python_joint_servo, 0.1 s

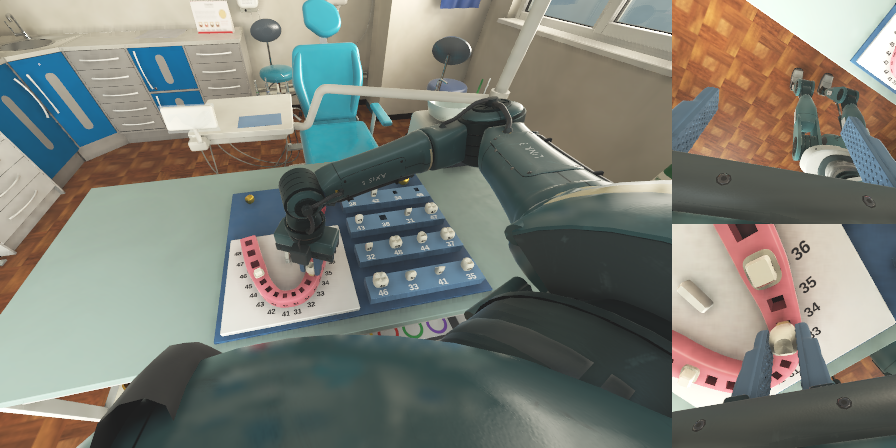R joints 81 42 -100 118 -103 79 -57, 373 -137 76, 0 1 -100, -71 -70 -1, 21. L joints 157 55 -122 96 -53 112 -142, 361 321 471, 0 0 -100, 0 -100 0, 110. Torso joints 469. Base. Head -30 48. Camera 97 -40 535, 58 -33 -74, -50 -87 0
right.servo_j([1.417, 0.730, -1.737, 2.056, -1.803, 1.382, -0.994])
right.gripper.move(0.021)
left.servo_j([2.737, 0.968, -2.128, 1.675, -0.916, 1.958, -2.485])
left.gripper.move(0.110)
torso.move(0.469)
base.move(0.000, 0.000, 0.000)
head.move(-0.525, 0.839)

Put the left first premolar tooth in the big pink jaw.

right.servo_j([1.405, 0.728, -1.744, 2.049, -1.817, 1.373, -0.994])
right.gripper.move(0.012)
head.move(-0.522, 0.838)
